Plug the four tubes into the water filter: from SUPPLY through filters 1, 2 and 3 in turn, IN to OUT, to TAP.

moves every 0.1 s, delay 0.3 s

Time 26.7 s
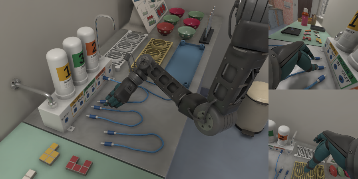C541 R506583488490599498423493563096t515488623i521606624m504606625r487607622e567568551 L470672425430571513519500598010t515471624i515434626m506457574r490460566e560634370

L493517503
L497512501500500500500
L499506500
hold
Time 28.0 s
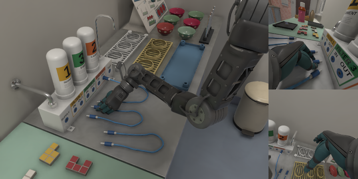C541 R506583488490599498423493563096t515488623i521606624m504606625r487607622e567568551 L462683428430570515520500598004t516468625i516440626m506456575r490460566e555634376

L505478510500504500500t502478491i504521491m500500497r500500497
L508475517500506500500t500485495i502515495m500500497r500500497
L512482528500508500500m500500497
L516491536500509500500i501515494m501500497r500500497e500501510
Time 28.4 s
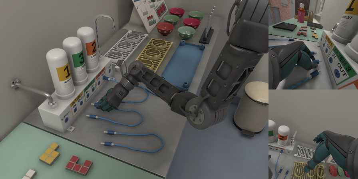C541 R506583488490599498423493563096t515488623i521606624m504606625r487607622e567568551 L463679429431570516522500597002t516466624i516442625m506456572r490460563e554634375

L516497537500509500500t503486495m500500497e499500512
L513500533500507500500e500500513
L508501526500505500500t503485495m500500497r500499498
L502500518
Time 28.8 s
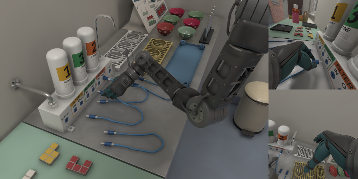C541 R506583488490599498423493563096t515488623i521606624m504606625r487607622e567568551 L468673442433571524534500594002t514466624i516442626m506456568r490460560e555634377

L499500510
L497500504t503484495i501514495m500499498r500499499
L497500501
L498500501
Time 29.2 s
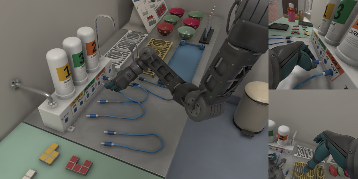C541 R506583488490599498423493563096t515488623i521606624m504606625r487607622e567567551 L471673452435571528539500592002t515466624i517442625m506456565r490459557e555634383

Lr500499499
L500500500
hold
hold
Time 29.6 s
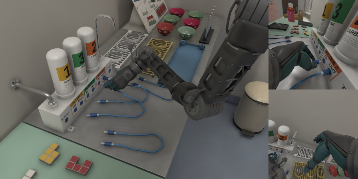C541 R506583488490599498423493563096t515488623i521606624m504606625r487607622e567567551 L470673453435571528539500592003t515466624i516442626m506455563r490458557e554634384

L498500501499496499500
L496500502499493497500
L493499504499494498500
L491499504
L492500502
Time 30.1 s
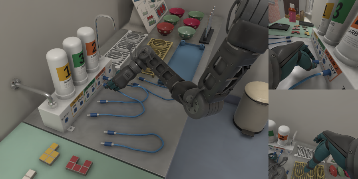C541 R506583488490599498423493563096t515488623i521606624m504606625r487607622e567568551 L470673453435572525536500593003t515466624i516442626m506455563r490457556e554634386

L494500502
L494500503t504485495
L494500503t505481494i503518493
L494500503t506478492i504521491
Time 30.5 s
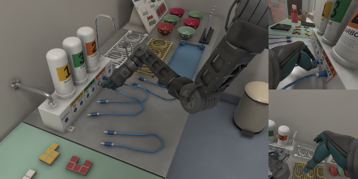C541 R506583488490599498423493563096t515488623i521606624m504606625r487607622e567567551 L467673454435573522532501595003t514466624i516442626m506455563r490457556e552633391

L493500504t507475490i505524489
Lt507472488i505527487
L492499504t507470486i505530484
L492499504t508469485i507531483
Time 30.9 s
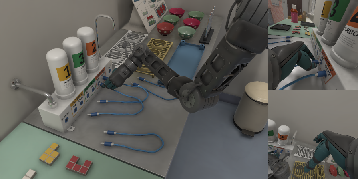C541 R506584488490599498423493563096t515488623i521606624m504606625r487607622e567567551 L466673454435573521532501595002t514465624i516442626m506455563r490457556e551632392

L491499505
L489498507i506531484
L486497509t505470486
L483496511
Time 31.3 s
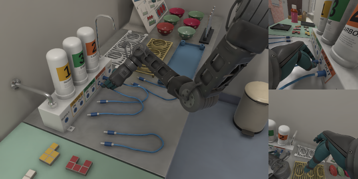C541 R507584488490599498423493563096t515488623i521606624m504606625r487607622e567568551 L466673455435573521532501595001t514464624i516441625m506455563r490457556e551632392

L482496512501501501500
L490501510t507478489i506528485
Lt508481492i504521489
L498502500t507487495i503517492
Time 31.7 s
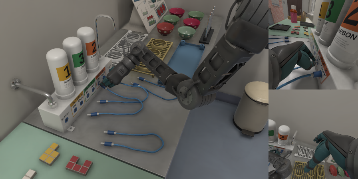C541 R506583488490599498423493563096t515488623i521606624m504606625r487607622e567567551 L463672457435573521532501595000t511456621i517447624m506455563r490457556e549631394

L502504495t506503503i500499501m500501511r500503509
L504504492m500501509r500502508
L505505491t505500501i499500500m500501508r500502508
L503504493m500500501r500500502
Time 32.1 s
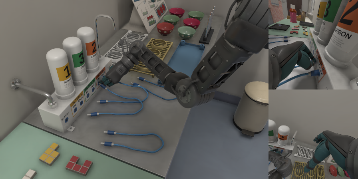C541 R506583488490599498423493563096t515488623i521606624m504606625r487607622e567568551 L463672458435573522532500595000t510455620i518450623m506455563r490457556e549631396

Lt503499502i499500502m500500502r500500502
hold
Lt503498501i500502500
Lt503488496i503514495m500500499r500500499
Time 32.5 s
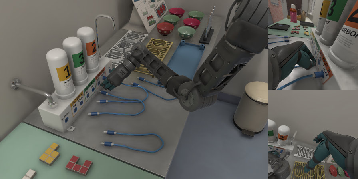C541 R506583488490599498423493563096t515488623i521606624m504606625r487607622e567568551 L464673455435573522533500595000t512458623i517448624m506456572r490460565e550632393

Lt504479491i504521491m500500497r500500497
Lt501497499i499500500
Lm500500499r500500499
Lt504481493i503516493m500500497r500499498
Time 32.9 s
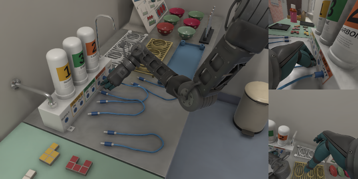C541 R506583488490599498423493563096t515488623i521606624m504606625r487607622e567567551 L464673455435573522533500595000t514460625i518451625m506456573r490460565e550632393

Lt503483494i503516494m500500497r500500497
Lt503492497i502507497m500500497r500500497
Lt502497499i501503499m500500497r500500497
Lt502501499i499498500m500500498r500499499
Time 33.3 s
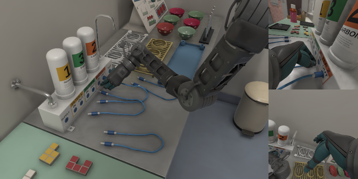C541 R506583488490599498423493563096t515488623i521606624m504606625r487607622e567567551 L464673455435573522533500595000t513458624i517449625m506456570r490459562e550632393

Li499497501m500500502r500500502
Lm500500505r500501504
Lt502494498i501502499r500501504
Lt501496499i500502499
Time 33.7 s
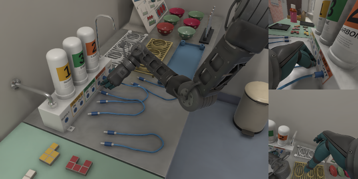C541 R506583488490599498423493563096t515488623i521606624m504606625r487607622e567567551 L464673455435573522533500595000t513461624i518450625m506456567r490459559e550632393

L499500500t501504500i500495500m500500502r500500502
Lt501512501i499487501m500500503r500500502
Lt501514500i499485500r500500502
Lt500510500i498490500
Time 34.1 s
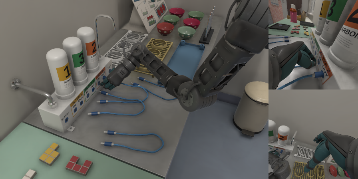C541 R506583488490599498423493563096t515488623i521606624m504606625r487607622e567567551 L464673455435573522533500595000t514459623i518448626m506456571r490460564e550632393

Lr500500501
hold
Lt500500501
L502497500
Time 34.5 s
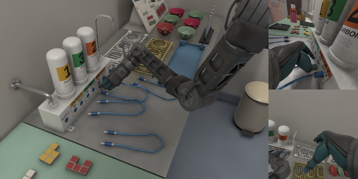C541 R506583488490599498423493563096t515488623i521606624m504606625r487607622e567567551 L464673455435573522533500595012t514472624i516434626m506456574r490460566e550632393

L505491498
L510486493500501500500
L517486487500503501500
L520491484501504502500
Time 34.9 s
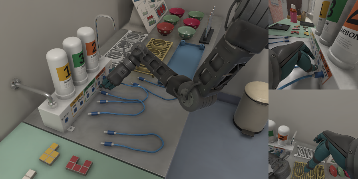C541 R506583488490599498423493563096t515488623i521606624m504606625r487607622e567568551 L464672455435573522533500595013t514473625i516434626m506456574r490460566e550632393

L519498484501504502500t500499500
L514502487500503501500
L510504491500502501500
L505503495
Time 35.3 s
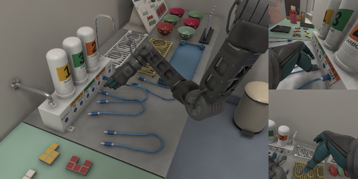C541 R506583488490599498423493563096t515488623i521606624m504606625r487607622e567568551 L471667450435571526537500593012t514473625i516434626m506456574r490460566e555634385

L502502498
hold
L499501500
hold
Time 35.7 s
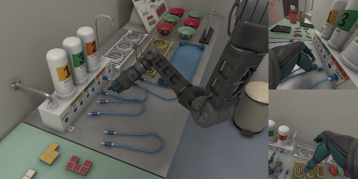C541 R506583488490599498423493563096t515488623i521606624m504606625r487607622e567568551 L475668446435571527539500592012t514472625i516434626m506456574r490460566e559635378

hold
hold
L495506503500501500500
L490513506500502500500e491499503
L486519508500502500500e488498506
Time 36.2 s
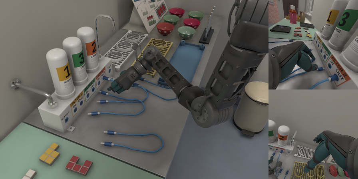C541 R506583488490599498423493563096t515488623i521606624m504606625r487607622e567568551 L475669446435571527539500592012t514472625i516434626m506456574r490460566e559635378

L484522508500502500500
L487522507
L491520505
L495516502
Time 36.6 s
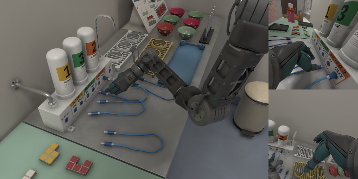C541 R506583488490599498423493563096t515488623i521606624m504606625r487607622e567568551 L471674448435570529541500591012t514472625i516434626m506456574r490460566e556634380

L498511501
hold
L500502500
L500502500t499501500i499501500
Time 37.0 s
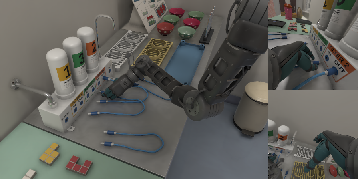C541 R506583488490599498423493563096t515488623i521606624m504606625r487607622e567568551 L467682451436571529542500591012t514472625i516434626m506456574r490460566e554634384

hold
Lt499495500i500507500
hold
Li501508500
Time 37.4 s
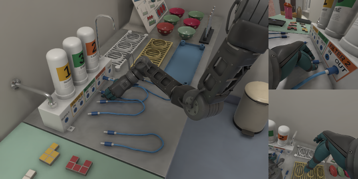C541 R506583488490599498423493563096t515488623i521606624m504606625r487607622e567568551 L467683451435570530542500591011t516471624i516434626m506456574r490460566e554634384

Lt499495500i501508500
Lt500493498i501509497
Lt501481493i503520491m500500497r500500497
Lt503469486i506530484
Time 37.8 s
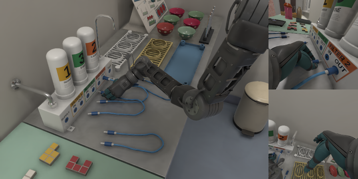C541 R506583488490599498423493563096t515488623i521606624m504606625r487607622e567568551 L466683451435570530542500591005t516468625i516439626m507456574r490460566e553634384

Lt503466484i506532483m500500497r500500497
Li507532483m500500497r500500497
Lm500500497r500500497
Li506532483m500500497r500500497
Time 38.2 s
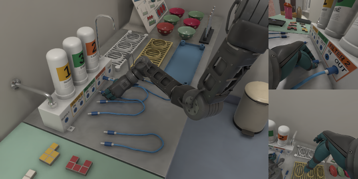C541 R506583488490599498423493563096t515488623i521606624m504606625r487607622e567568551 L467683451435570530542500591002t516467624i516442625m507456572r490460564e553634384

Lm500500497r500500497
L501500499
L504494498m500500497r500499497
L507486497500499500500t502470486i505529485m500500497
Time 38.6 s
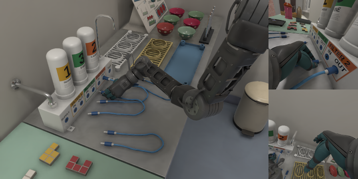C541 R506583488490599498423493563096t515488623i521606624m504606625r487607622e567568551 L466683451435570530542500591002t516466624i516442625m507456569r490460560e553634384

L511477497500497500500t502478492i504522491m500500497
L513474498500496500500t501485495i502516494m500500497r500499499
L508482504500497500500t503484495m500499498
L502492510500498500500i503516494r500498499e496499509
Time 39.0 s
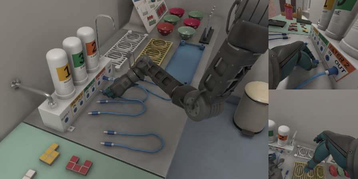C541 R506583488490599498423493563096t515488623i521606624m504606625r487607622e567568551 L468681450436571529541500591002t515466624i516442626m507456565r490459557e555634383

L497497509
L496499504
L498500501
hold
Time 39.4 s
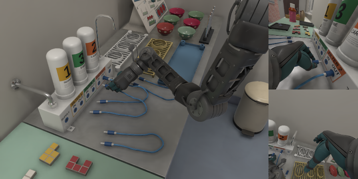C541 R506583488490599498423493563096t515488623i521606624m504606625r487607622e567568551 L472673452434571526537500593003t515467625i516442626m507455563r490458556e556634385

L499500501
L499500500
hold
hold
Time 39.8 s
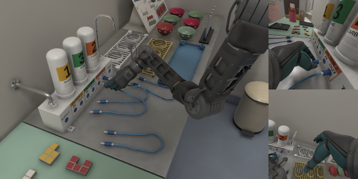C541 R506583488490599498423493563096t515488623i521606624m504606625r487607622e567568551 L470673453434571526537500593003t515467625i516442626m507455562r490457555e555634386

L498500501
L496500502500499500500
L493500503
L491500504
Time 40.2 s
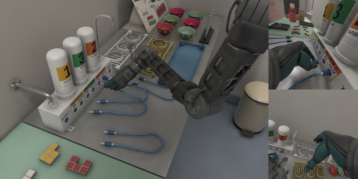C541 R506583488490599498423493563096t515488623i521606624m504606625r487607622e567568551 L470673453434571526537500593003t515467625i516442626m507455562r490457555e555634386

L491500503
L493499503
L495500503
L495500503t504480493i503519493
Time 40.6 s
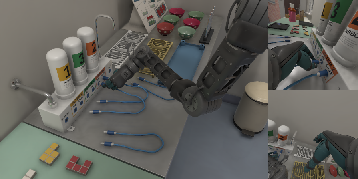C541 R506583488490599498423493563096t515488623i521606624m504606625r487607622e567568551 L467673454434571526536500593003t515467625i516442626m507455562r490457555e553633388

L495499503t505477491i504522491
L495499503t505473489i504525489
L496500503t506471487i506528487
L496499503t506468485i506531484
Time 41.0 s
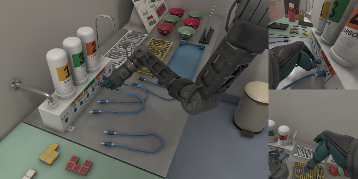C541 R506583488490599498423493563096t515488623i521606624m504606625r487607622e567568551 L465673455434571525536500593003t515466624i516442626m507455562r490457555e552633390

L495499504t506467484i506532483
L495499504
L493498505
L491497507
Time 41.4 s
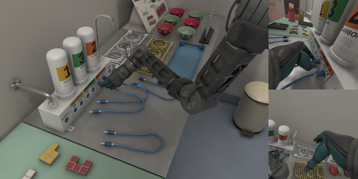C541 R506583488490599498423493563096t515488623i521606624m504606625r487607622e567568551 L465673455434571525536500593002t515465624i516441626m507455562r490457555e551633390

hold
Lt508469485
hold
hold
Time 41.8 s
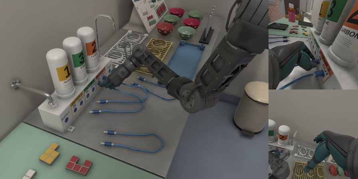C541 R507584488490599498423493563096t515488623i521606624m504606625r487607622e567568551 L464673456434571525536500593001t514464623i516440626m507455562r490457555e551632391

L496499504
hold
L494498506
L493498507
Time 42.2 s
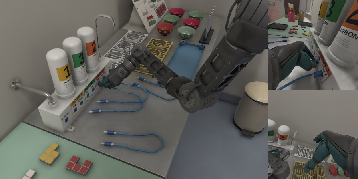C541 R506584488490599498423493563096t515488623i521606624m504606625r487607622e567568551 L464673456434571525536500593001t515464624i516440626m507455562r490457555e550632392

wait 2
L496499503
L498500501
L500500500
L501500499
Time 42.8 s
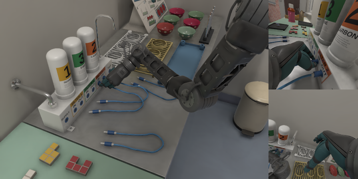C541 R507584487490599498423493563096t515488623i521606624m504606625r487607622e567568551 L463673456434571525536501593001t514464623i515440626m507455562r490457555e550632392

hold
Lt506472487i506531485
Lt505480492i504523490
Lt504486496i502517494m500500499
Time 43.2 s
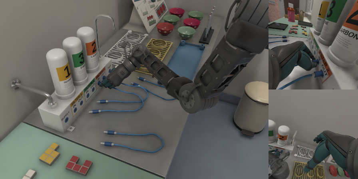C541 R506583488490599498423493563096t515488623i521606624m504606625r487607622e567568551 L464673456434571526536500593001t516464624i516441626m507455562r490457555e551633391

Lt503489497i502513496
L500500500t501496499i501504499m499500500
Lt500500499i500499500m500500501
Lt500502500i500497500
Lt500504499i499495499
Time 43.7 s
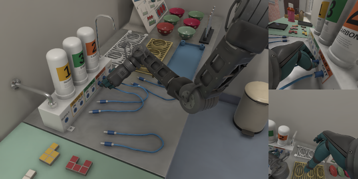C541 R506583488490599498423493563096t515488623i521606624m504606625r487607622e567568551 L464673456434571526536500593003t516466624i516441626m507455562r490457555e551633391

Lt500505500i499494499m500502503r500502504
Li500496499m500501503r500503506
Li500499500m500501507r500503507
L500499500m500500504r500501506
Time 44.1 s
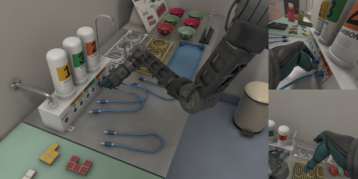C541 R506583488490599498423493563096t515488623i521606624m504606625r487607622e567568551 L464673456434571526536500593008t516469624i515437626m507455563r490457556e551633391

L504492497500499500500r500500504
L508485493500497500500i500501500m500501504r500500503
L510482483500492500500t500499500e504501494
L510484474500486500500
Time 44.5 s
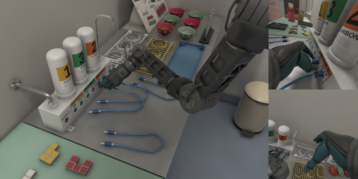C541 R506583488490599498423493563096t515488623i521606624m504606625r487607622e567568551 L464672456434571526536500593012t515472624i515434625m507456569r490460564e551633391

L508490466500483500500m499500502
L506497463500482500500m499499502
L504502462500481500500
L503504464500482500500m500499501
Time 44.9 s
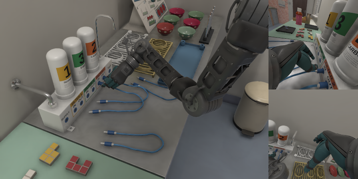C541 R506583488490599498423493563096t515488623i521606624m504606625r487607622e567567551 L468665447431571516522500598010t516471624i515434625m507458572r490460566e554633388

L503506469500485500500
L503507475500488500500e500501497
L501507483500491500500
L500505489500494500500
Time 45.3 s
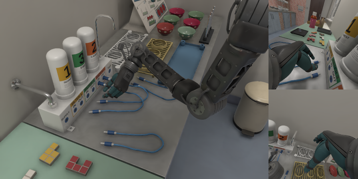C541 R506583488490599498423493563096t515488623i521606624m504606625r487607622e567567551 L470666430429571497496500600011t516471624i515434625m506457574r490460566e557634387

L500503495500497500500
L500502498
L499501500
hold
